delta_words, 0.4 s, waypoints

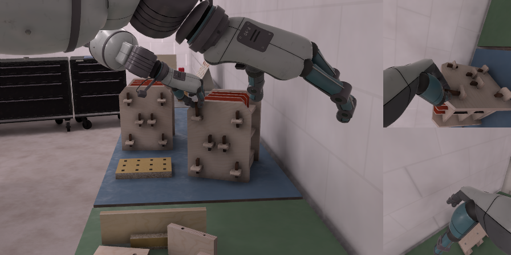R 159 117 585, 44 72 54, 77 1 -63, 119, tips 21 -14 152, 34 129 154, 9 130 155. L 12 281 1341, 29 72 63, -95 16 25, 0, tips 21 -46 153, 25 -70 155, 9 -56 78. Base. Camera 565, 0 26 96, 100 1 0

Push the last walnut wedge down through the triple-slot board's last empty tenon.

R right 1t500500500i500501500m500500500 L down 1 tipaway 0t504484495i503517494m500500500 B500500500
